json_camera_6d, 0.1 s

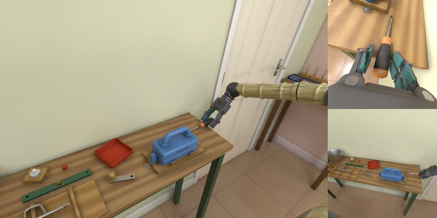R 257 73 1105, -61 79 6, -55 -48 69, 53. Base. Camera 1514, 7 -84 -53
{"arm": {"position": [0.257, 0.073, 1.105], "rotation": [-0.569, -0.388, -0.725, -0.549, -0.477, 0.686], "gripper": 0.053}, "base": [0.000, 0.000, 0.000]}

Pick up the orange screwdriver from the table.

{"arm": {"position": [0.259, 0.073, 1.107], "rotation": [-0.462, -0.510, -0.726, -0.549, -0.478, 0.685], "gripper": 0.053}, "base": [0.000, 0.000, 0.000]}
